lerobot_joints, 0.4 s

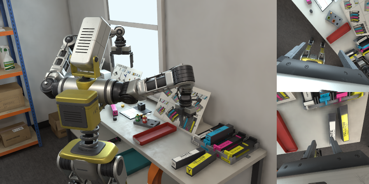R joints 34 121 -62 127 -82 57 -134, 224 -461 193, 0 0 -100, -58 -82 0, 46. L joints 130 1 -98 69 -50 98 -112, 399 -51 471, 0 0 -100, 0 -100 0, 110. Torso joints 463. Base. Camera -1072 -650 901, 88 30 -36, 30 -95 -6
{"right_j1.pos": 34.3, "right_j2.pos": 120.7, "right_j3.pos": -61.8, "right_j4.pos": 126.8, "right_j5.pos": -81.6, "right_j6.pos": 57.3, "right_j7.pos": -134.1, "right_grip.pos": 42, "left_j1.pos": 130.4, "left_j2.pos": 0.7, "left_j3.pos": -98.4, "left_j4.pos": 68.9, "left_j5.pos": -49.6, "left_j6.pos": 97.8, "left_j7.pos": -112.0, "left_grip.pos": 100, "t1.pos": 463.4, "forward.pos": 0.0, "left.pos": 0.0, "turn_left.pos": 0.0}

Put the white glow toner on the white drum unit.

{"right_j1.pos": 34.2, "right_j2.pos": 120.5, "right_j3.pos": -61.6, "right_j4.pos": 127.0, "right_j5.pos": -81.7, "right_j6.pos": 57.4, "right_j7.pos": -133.7, "right_grip.pos": 42, "left_j1.pos": 130.3, "left_j2.pos": 0.8, "left_j3.pos": -98.4, "left_j4.pos": 69.0, "left_j5.pos": -49.6, "left_j6.pos": 97.8, "left_j7.pos": -112.0, "left_grip.pos": 100, "t1.pos": 463.3, "forward.pos": 0.0, "left.pos": 0.0, "turn_left.pos": -7.1}
